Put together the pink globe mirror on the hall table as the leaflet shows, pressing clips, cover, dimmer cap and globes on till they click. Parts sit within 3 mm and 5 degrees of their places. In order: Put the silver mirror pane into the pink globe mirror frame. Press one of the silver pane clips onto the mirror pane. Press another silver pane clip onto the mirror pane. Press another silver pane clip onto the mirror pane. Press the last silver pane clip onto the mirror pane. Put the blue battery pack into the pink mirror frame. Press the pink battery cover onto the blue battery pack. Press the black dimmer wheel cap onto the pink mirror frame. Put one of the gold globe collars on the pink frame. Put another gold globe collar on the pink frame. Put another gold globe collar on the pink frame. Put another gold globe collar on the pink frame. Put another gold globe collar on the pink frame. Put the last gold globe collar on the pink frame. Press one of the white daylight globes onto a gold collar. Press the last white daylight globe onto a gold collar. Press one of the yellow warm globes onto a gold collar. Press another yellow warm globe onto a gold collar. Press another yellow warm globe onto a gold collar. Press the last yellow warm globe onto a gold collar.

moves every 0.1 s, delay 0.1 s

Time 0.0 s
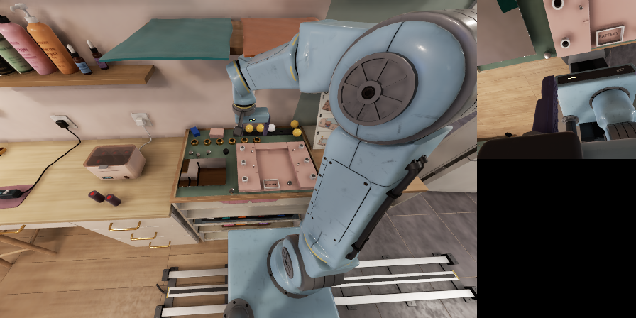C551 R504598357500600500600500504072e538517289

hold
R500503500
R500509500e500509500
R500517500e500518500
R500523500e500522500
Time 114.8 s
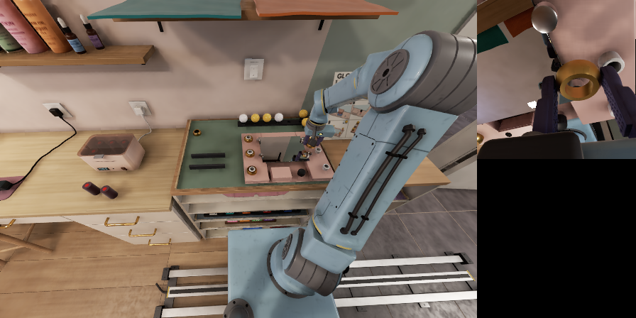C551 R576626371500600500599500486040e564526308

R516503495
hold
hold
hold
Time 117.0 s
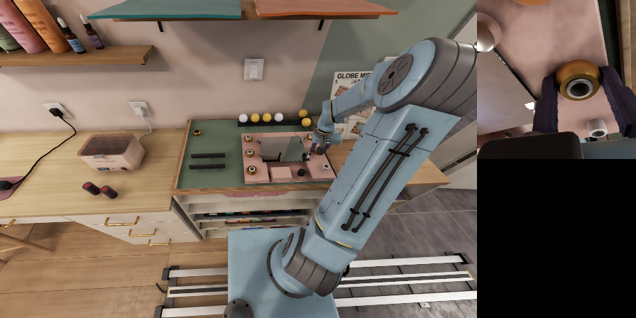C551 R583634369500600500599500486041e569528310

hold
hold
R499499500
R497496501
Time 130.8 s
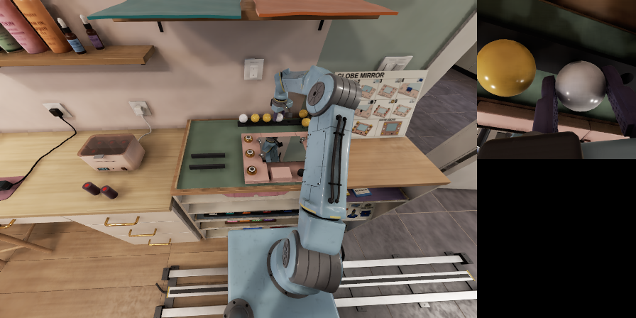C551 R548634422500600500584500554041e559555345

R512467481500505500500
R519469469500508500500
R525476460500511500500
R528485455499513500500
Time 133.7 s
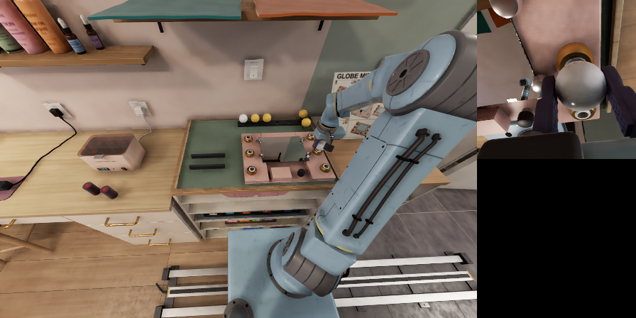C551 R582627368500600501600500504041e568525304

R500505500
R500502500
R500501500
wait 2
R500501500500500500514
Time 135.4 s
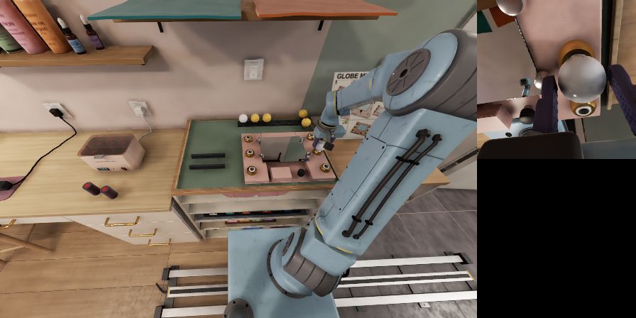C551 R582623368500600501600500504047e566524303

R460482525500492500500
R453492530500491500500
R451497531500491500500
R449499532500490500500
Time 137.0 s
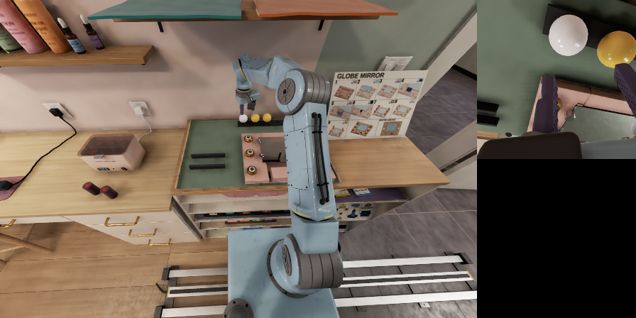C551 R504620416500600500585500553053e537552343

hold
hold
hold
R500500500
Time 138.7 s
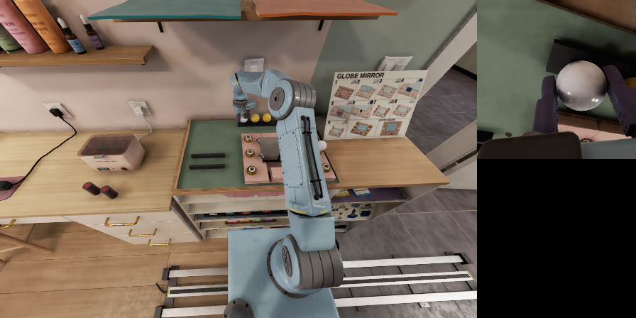C551 R501634420500600500585500553042e535559349

R500500500500500500490
R500500500500500500490
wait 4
R500485499
R501469495500501500500
R502462480501505500500
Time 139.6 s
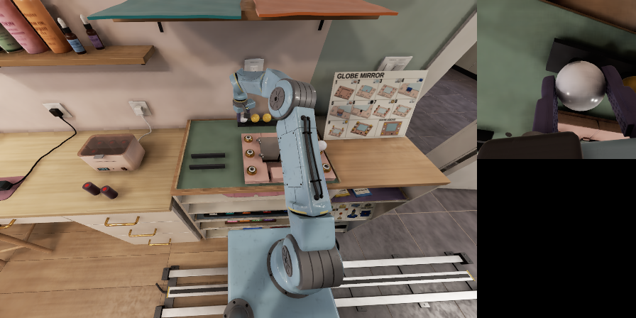C551 R501632420500600500585500553041e535559348

R503467465500509500500
R505477452500513500500
R506490445499515500500
R506497440499516500500
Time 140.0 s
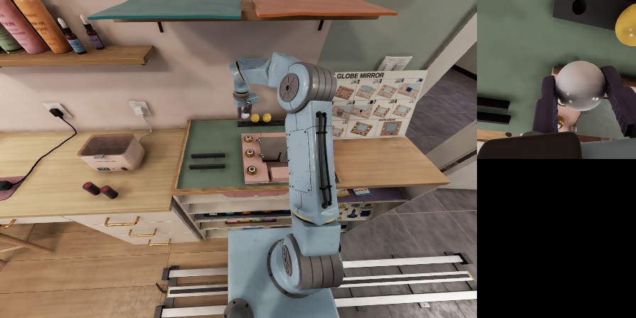C551 R503618406500600501591500542041e537543335

R506499439499516499500e507467456
R506502441499516499500
R506504443499516500500
R505506451500513500500
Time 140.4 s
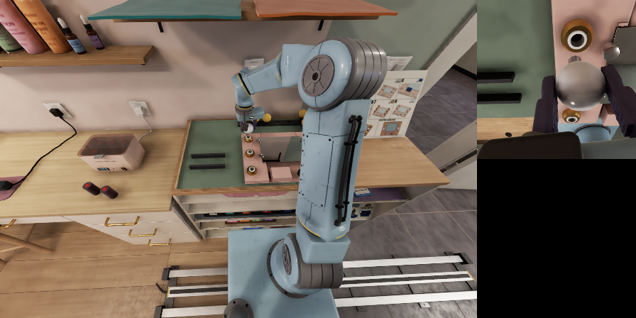C551 R506617380500600500598500518041e540528316

R504508466500508500500
R502507484499504500500
R501503494
R500500499
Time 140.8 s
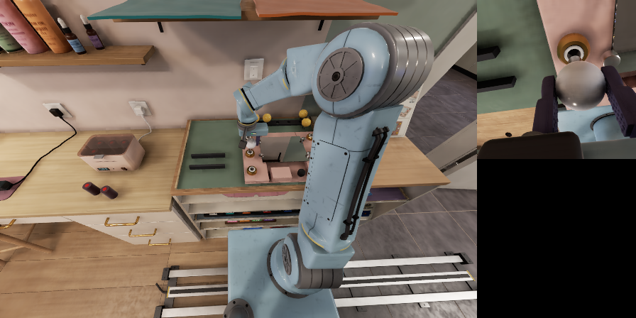C551 R507620365499600500600501504041e540523305

hold
hold
R500502501
R500504502
R500506502
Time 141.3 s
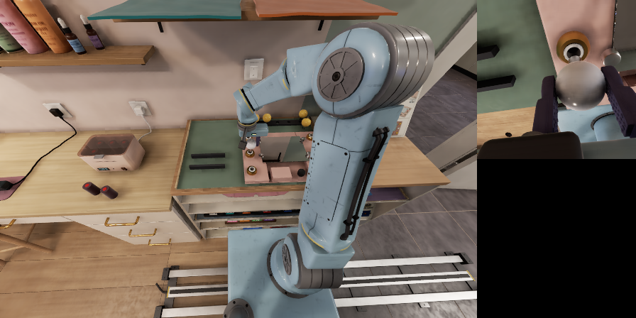C551 R507620365500600500600500504041e540523305

R500506501
R500506501
R500505500
R500505500
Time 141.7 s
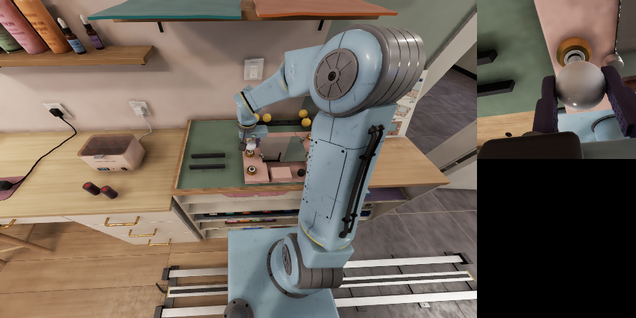C551 R507623365500600500600500504041e540524307

R500505500
R500506500
R500506500
R500506500
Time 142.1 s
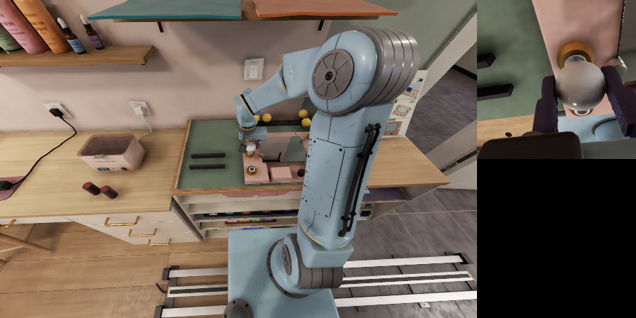C551 R507625365500600500600500504041e539524308

R500506500
R500504500
R500501500
R500500500
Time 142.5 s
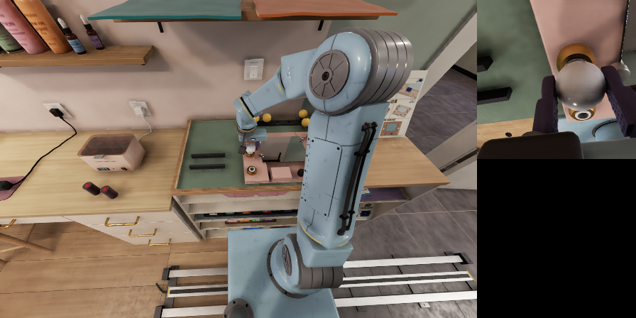C551 R507627365500600500600500504041e539525310

hold
hold
R500500500500500501514
R500500500500500501506
hold
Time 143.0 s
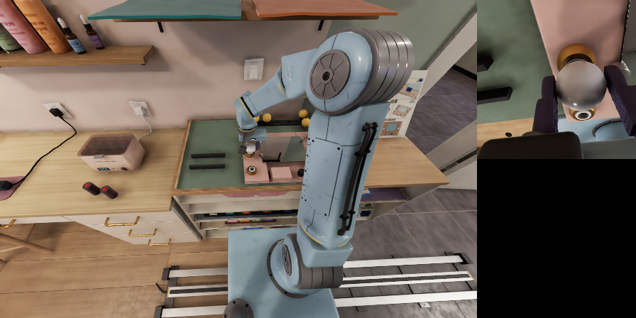C551 R507627365499600500600501504048e539525309

hold
R500499500
R499499500
R499493500
R500479501
R509470506500500500506
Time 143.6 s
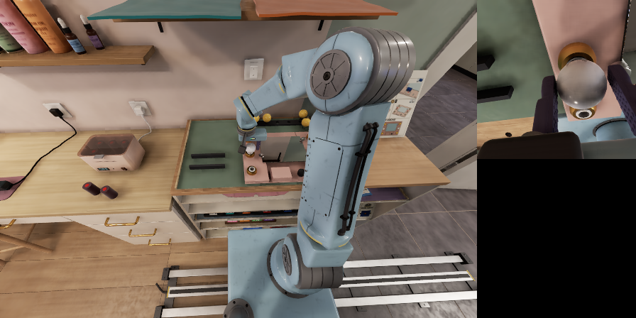C551 R507626365499600500600501504047e539524309

R528475518
R544485530
R550493534
R552497534
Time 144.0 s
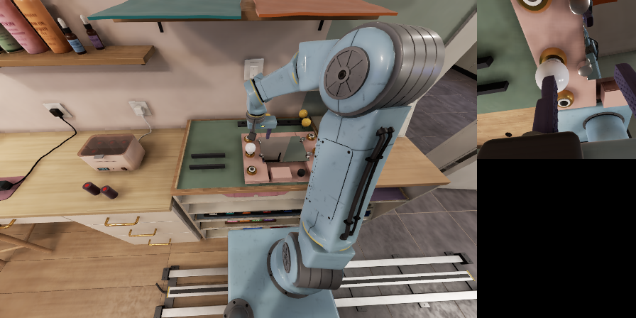C551 R518615373499600500600501504053e544523306

R552499534
R553500535
R552500535
R551501534e524517523
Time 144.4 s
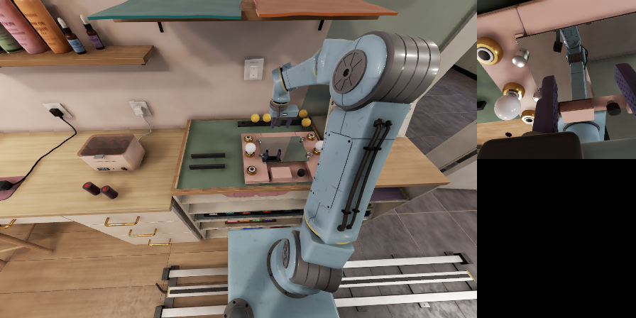C551 R541614388499600500600501504053e552528315

R552504534e526521525
R552508534
R551511533
R546513531
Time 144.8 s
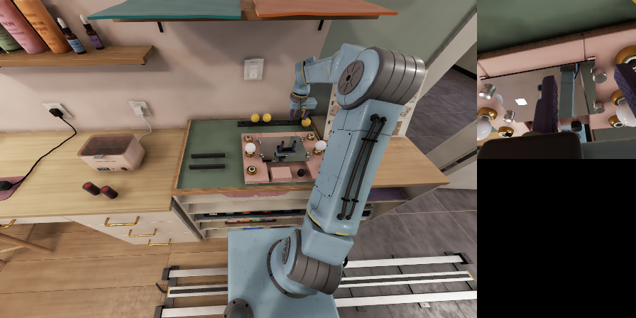C551 R563616402499600500600501504053e563536326

R535513523
R523510515
R510505507
hold
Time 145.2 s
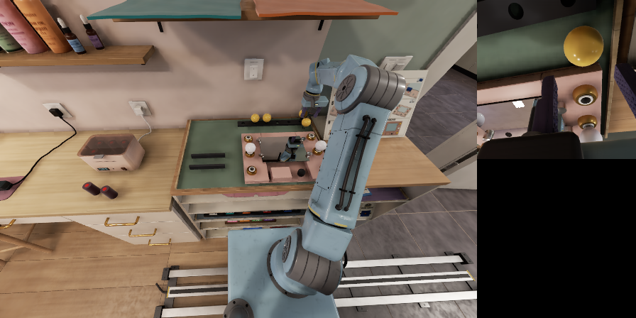C551 R579621413500600499600500505053e570547335

hold
hold
hold
R501512503
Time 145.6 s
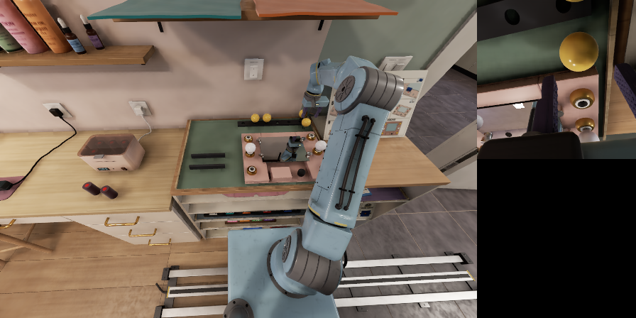C551 R580621413500600500600500505053e570547335

R502524505
R502529504500501500500
R501524501
R502514500
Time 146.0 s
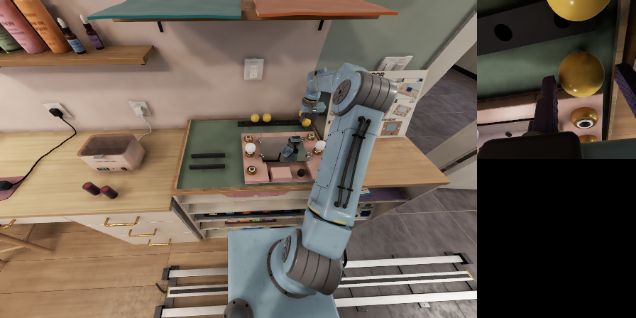C551 R580631414500600500600500504053e571551338

R503506501
hold
hold
R500500500500500500460
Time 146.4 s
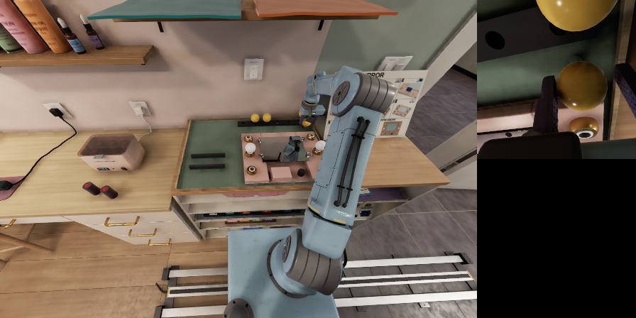C551 R581634415500600500600500504053e572552339

R500500500500500500460
R500500500500500500460
R500500500500500500460
R500500500500500500490
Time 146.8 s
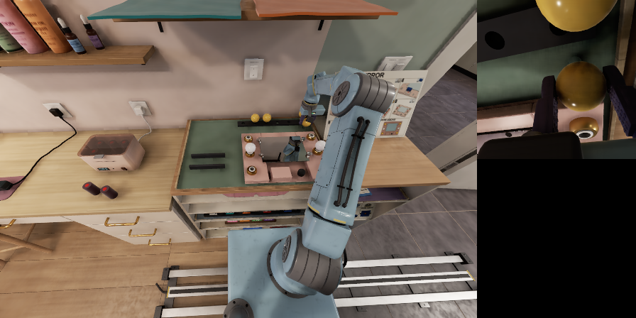C551 R581634415500600500600500504042e572552339

R500500500500500500490
R500500500500500500490
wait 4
R500487499
R500473495
R500465484
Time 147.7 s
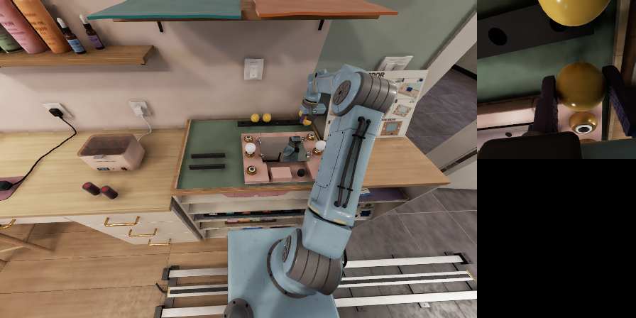C551 R581630414500600500600500504042e572551338

R500466473
R499478461500499500500
R499493454
R500503462
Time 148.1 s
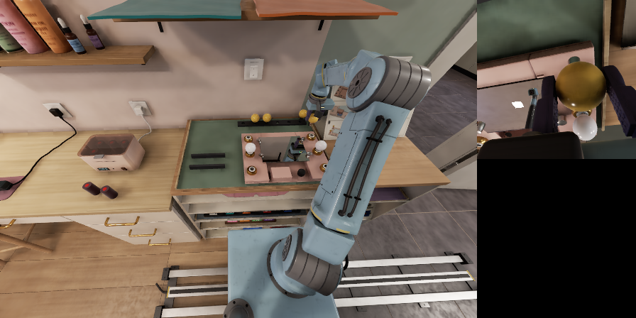C551 R581618401500600501600500504042e570539327

R500506474
R500505487
hold
R500500500
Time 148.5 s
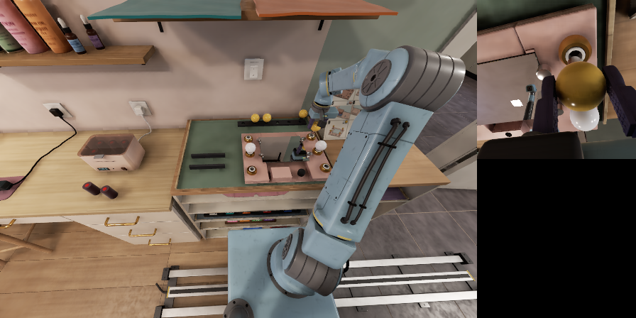C551 R581620391500600500600500504042e569533318

hold
R500500500
R501502500
R501505499
R501506499501500499500
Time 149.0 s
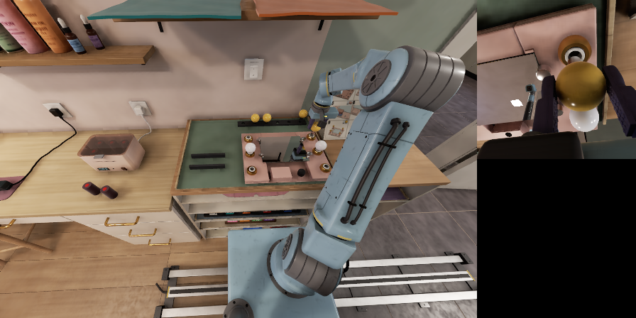C551 R581621391500600500600500504042e569533318

R501505500e504501500
R500505500
R501506500
R500506500
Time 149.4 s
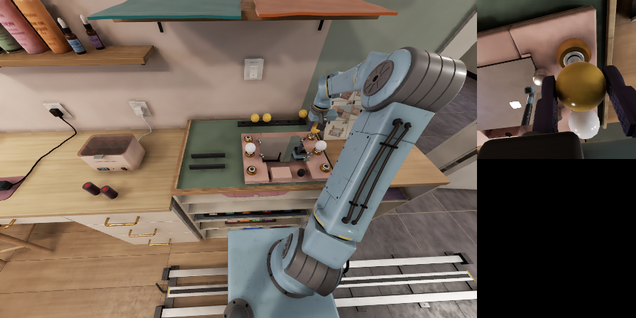C551 R581623391501600501600499504042e570534318

R500505500
R500506500
R500506500
R500506500
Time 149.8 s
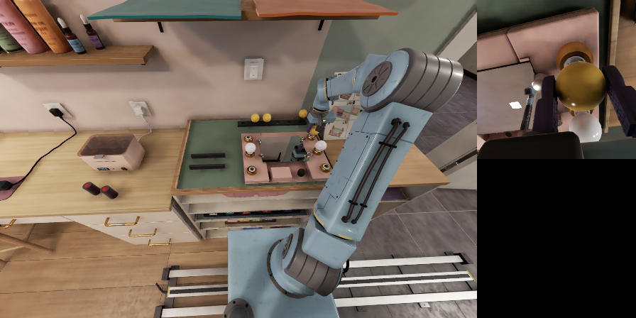C551 R582626391501600501600499504042e571534319

R500506500
R500505500
R500502500
R500501500
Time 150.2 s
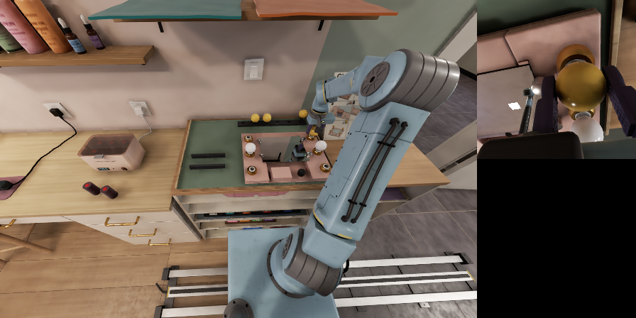C551 R582627391502600501600498504042e571535320

R500500500
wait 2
R500500500500500502514
R500500500500500501506
R501500500
hold
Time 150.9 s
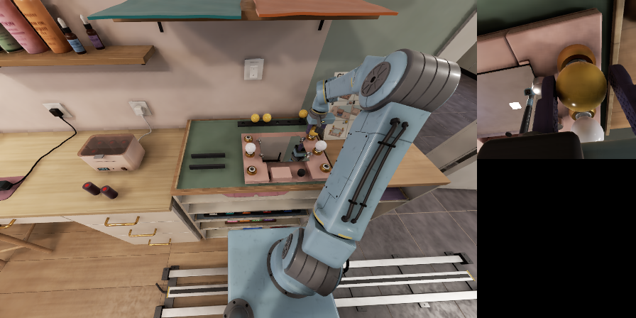C551 R581627391501600501600499504049e571535320

R500500500
R499499500
R499491500
R498477500
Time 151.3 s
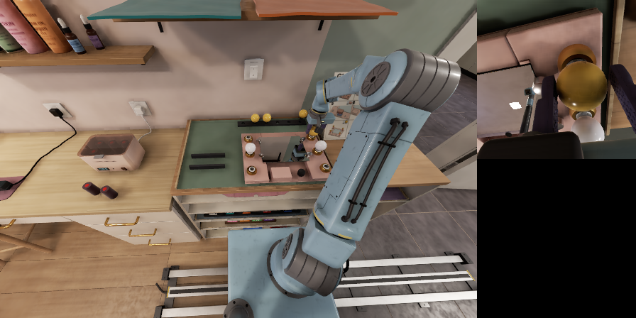C551 R581627390501600501600499504048e571535320

R488472506500497500505
R470476517500490500500
R456485526499485500500
R450492530499483500500
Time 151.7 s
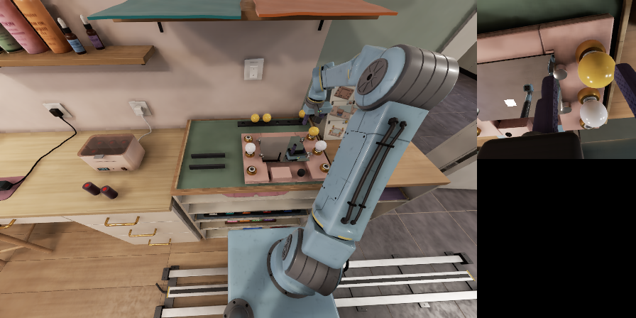C551 R572616395501600501599499514053e567533319

R449498531500483500500
R449502530500483501500
R450506529500484501500
R452511529500485500500
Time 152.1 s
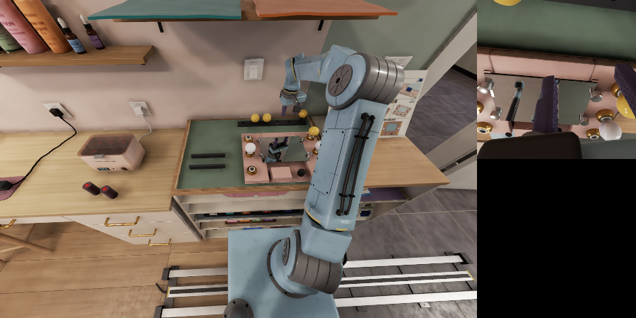C551 R550615409500600500592500539053e560539329

R458513525500488500500
R469514518500492500500
R482511511
R493506505500499500500
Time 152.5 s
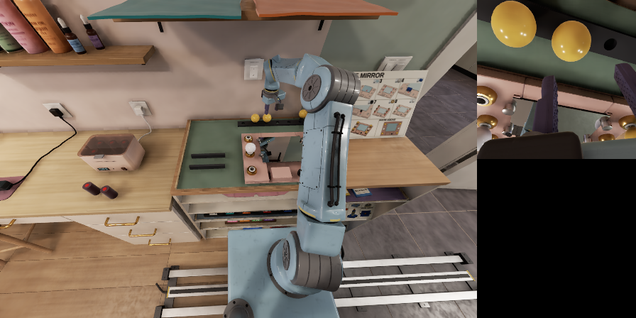C551 R534621418500600500585500553053e552548340

R499501501
hold
hold
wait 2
R501500499
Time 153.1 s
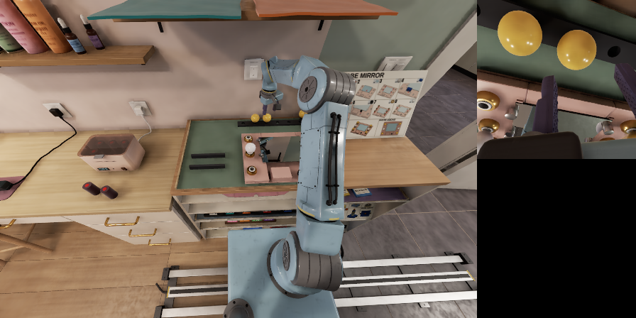C551 R533622419500600500585500553053e551550342

hold
hold
hold
R498512504
R496524506
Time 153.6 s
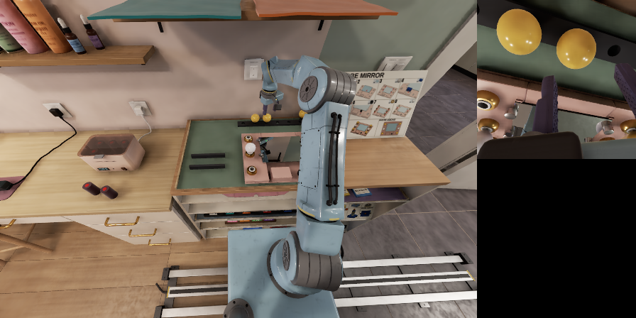C551 R533622419500600500585500553053e551550342

R497529505
R499524502
R501514501
R501506501
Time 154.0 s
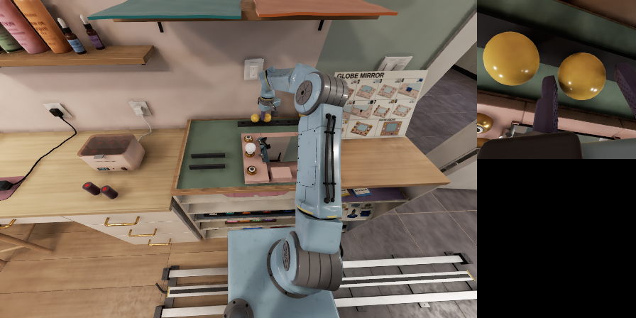C551 R532632421501600500585500553053e550554346

R502500501
R501500501
hold
R500500500500500500460
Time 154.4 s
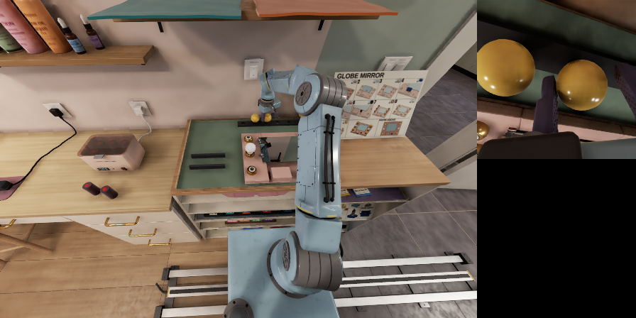C551 R533634421501600500585500553053e551555346

R500500500500500500460
R500500500500500500460e505501500
R500500500500500500460e505501500
R500500500500500501490e502500500
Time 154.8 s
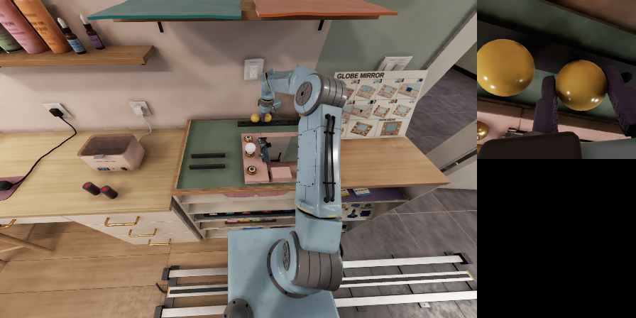C551 R533634421501600500585500553041e552556346

R499500500500500500490
R500500500500500500490
hold
hold
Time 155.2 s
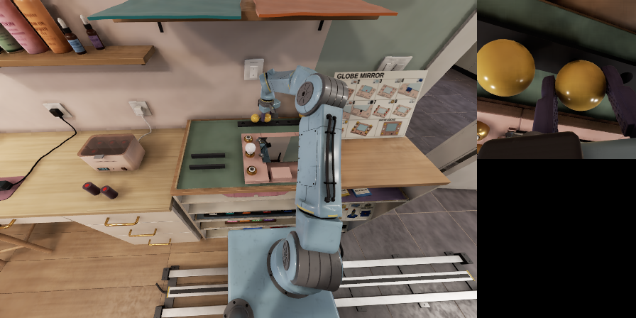C551 R533634421500600500585500553041e552555346

hold
hold
R498486498
R495471493500503500500
R485464481500508500500
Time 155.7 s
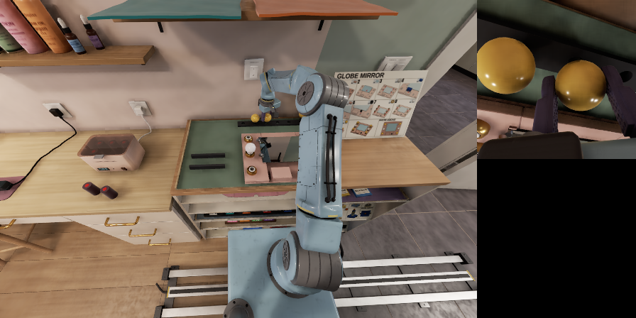C551 R532630420500600500585500553041e551552344

R476466469500514500500
R468477459500519500500
R465490454499521500500
R465500454499521499500
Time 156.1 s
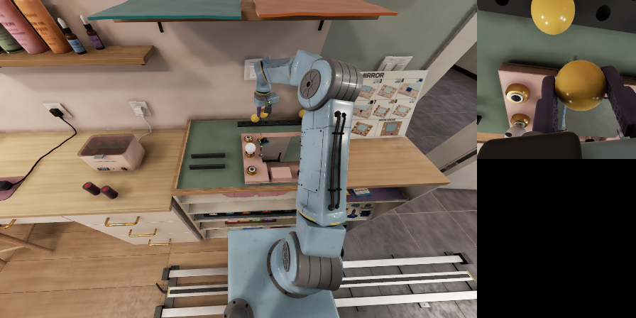C551 R523618409500600501594500535041e546541334

R465504455499520499500
R472506465499514500500
R481507475500509500500
R491505487
